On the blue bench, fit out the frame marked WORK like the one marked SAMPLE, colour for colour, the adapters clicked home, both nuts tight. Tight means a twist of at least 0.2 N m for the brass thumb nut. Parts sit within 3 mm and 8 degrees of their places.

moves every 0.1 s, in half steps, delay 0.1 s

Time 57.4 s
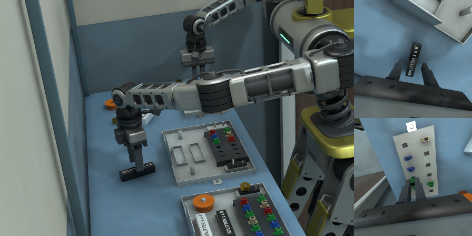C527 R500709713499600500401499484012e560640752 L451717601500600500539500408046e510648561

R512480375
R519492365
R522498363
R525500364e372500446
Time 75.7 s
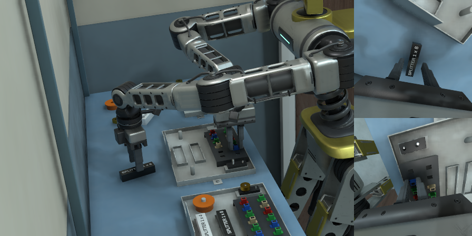C527 R522719618500600500401499484018e492651682 L451717601500600500539500408046e510648561

R494466519
R485448541
R472450577
R462462609
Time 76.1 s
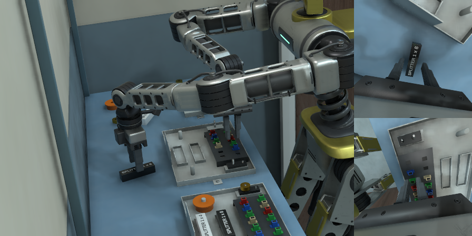C527 R520711624499600499401499484018e492647688 L451717601500600500539500408046e510648561

R456476626
R456486630e577474651
R455494631502500499500
R455496631
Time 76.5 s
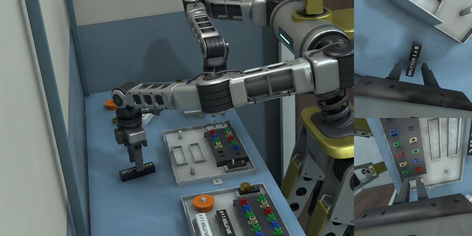C527 R511706650499600499401499484018e503641718 L451717601500600500539500408046e510648561

R455500631
R455502631
R455502631
R453502632
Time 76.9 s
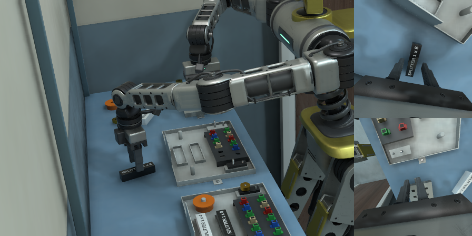C527 R501706678500600499401500484018e528640741 L451717601500600500539500408046e510648561

R453506632
R455510631
R456518626
R459528617
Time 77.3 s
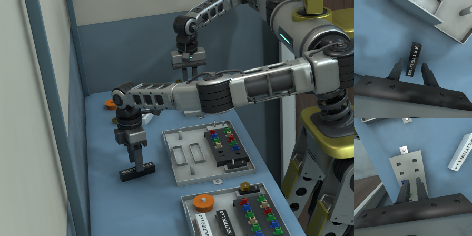C527 R491707705500600499401500484018e546640749 L451717601500600500539500408046e510648561

R468540591
R478548558
R489544526
R497536508
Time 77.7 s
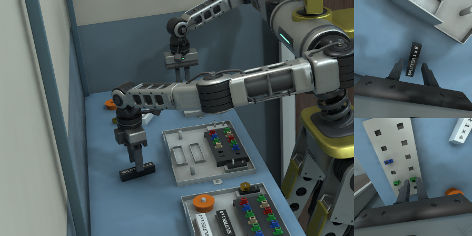C527 R485716722500600500401500484018e549641750 L451717601500600500539500408046e510648561

R500524500
R499516498
hold
hold
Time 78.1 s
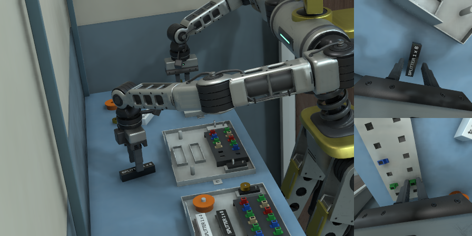C527 R485720723500600500401500484018e548641750 L451717601500600500539500408046e510648561

R500502500500500500490
hold
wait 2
R500500500500500500496
R500482500
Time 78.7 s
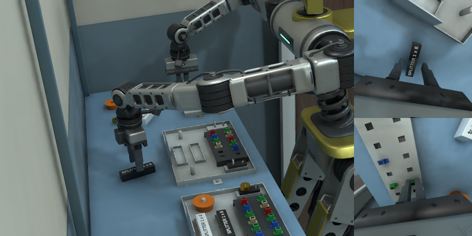C527 R485720723500600500401500484012e548641750 L451717601500600500539500408046e510648561

R500462496
R506450477
R513450451
R520458416
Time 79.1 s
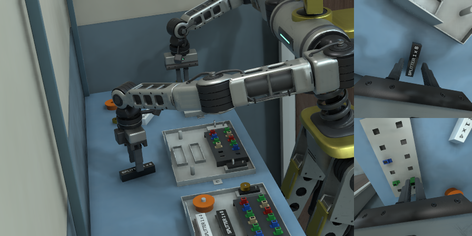C527 R486714721500600500401500484012e549641750 L451717601500600500539500408046e510648561

R526470388
R529480373e444496486
R530488370e429492476 Le500496500
R530492370e415494465
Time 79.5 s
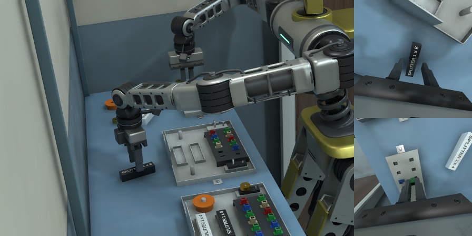C527 R491707699500600501401500484012e543640748 L451717601500600500539500408046e510648561

R531496372e403496455
R531498372e397496438
R530500370e393496422
R530502370e394500406
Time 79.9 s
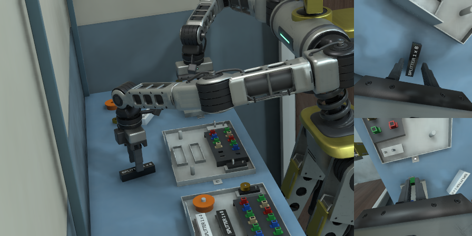C527 R497705672500600501401500484012e523639738 L451717601500600500539500408046e510647561

R532502369e400504392
R530504370e413506378
R530506370
R529508373
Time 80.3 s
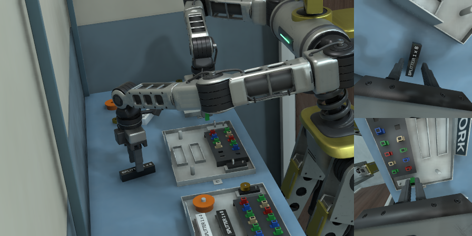C527 R504706644500600501401500484012e501639715 L451717601500600500539500408046e510647561

R529512380
R523520405
R516526434
R508528467
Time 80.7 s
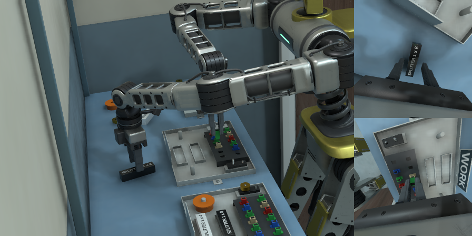C527 R510709620500600501401500484012e492643689 L451717601500600500539500408046e510647561

R502526490
R500520500
R498512501
R498506501
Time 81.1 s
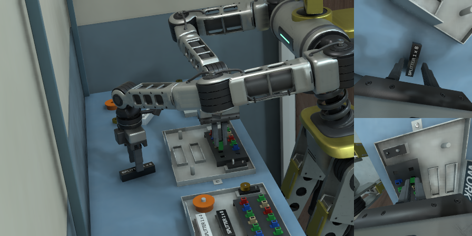C527 R511714616500600500401500484012e492647684 L451717601500600500539500408046e510647561

hold
hold
hold
R500502500
R500508500
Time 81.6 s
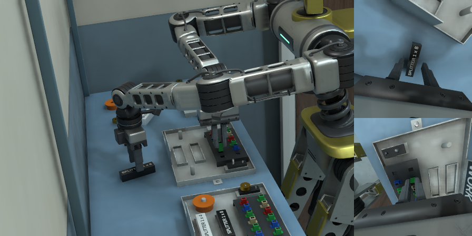C527 R511715616500600500401500484012e492647684 L451717601500600500539500408046e510647561

R500516500
R500524500
R500526500
R500522500
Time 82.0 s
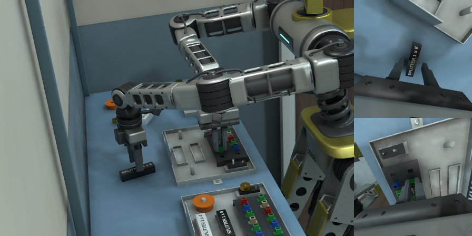C527 R511719616500600500401500484012e492649684 L451717601500600500539500408046e510647561

R500520500
R500522500
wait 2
R500510500
R500500500
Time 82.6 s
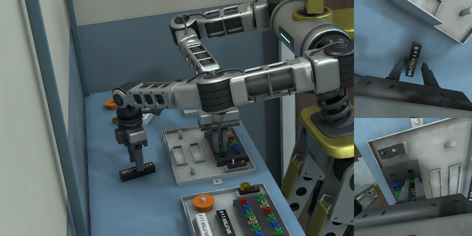C527 R511719616499600500401499484012e492649684 L452717601500600500539500408046e510647561

R500498500
hold
hold
hold
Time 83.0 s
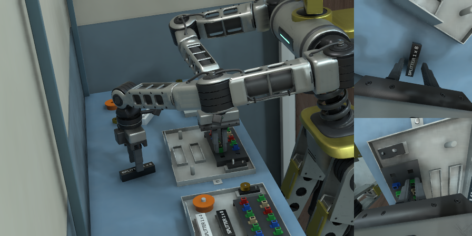C527 R511719616500600500401500484012e492649684 L451717601500600500539500408046e510647561

R500498500500500500510
R500498500500500500506
R500496500
R500488504
R499468521
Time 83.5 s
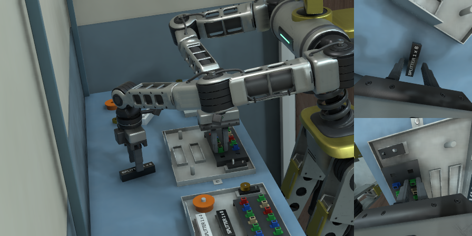C527 R511718616500600500401500484018e492649684 L451717601500600500539500408046e510647561

R495450543
R489450580
R486460613
R486474631
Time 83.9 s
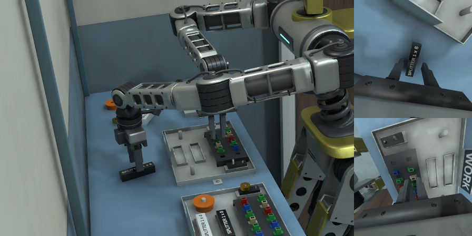C527 R510710625499600500401499484018e493644695 L451717601500600500539500408046e510647561

R486484635
R486494635
R484498636e607488627
R484500636e623490613
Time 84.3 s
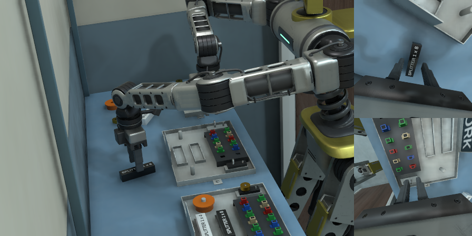C527 R507706653500600499401500484018e508641725 L451717601500600500539500408046e510647561

R484502636
R484502636
R484504636
R484506636
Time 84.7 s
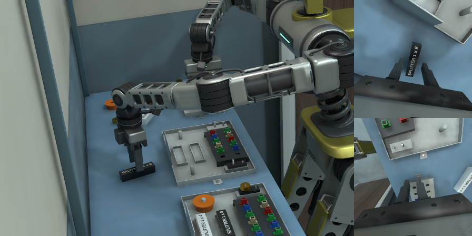C527 R503706682500600499401500484018e536640746 L451717601500600500539500408046e510647561

R484510636
R485518633
R485528624e558504504
R489540593e530504501
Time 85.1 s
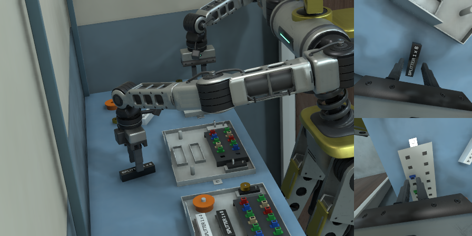C527 R500708710500600499401500484018e558640751 L451717601500600500539500408046e510647561

R492546560e510504497
R496544527
R497534508
R500524500
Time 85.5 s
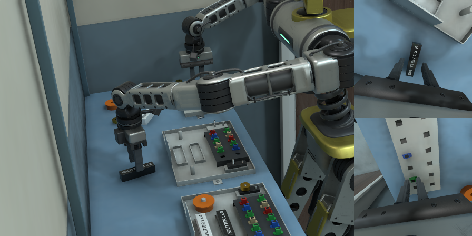C527 R498717725500600500401500484018e562641752 L451717601500600500539500408046e510647561

R500516500
hold
hold
hold
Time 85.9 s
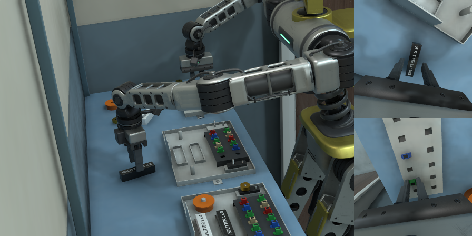C527 R498720725500600500401500484018e561641752 L451717601500600500539500408046e510647561

R499504498500500500490
hold
hold
hold
R500492500
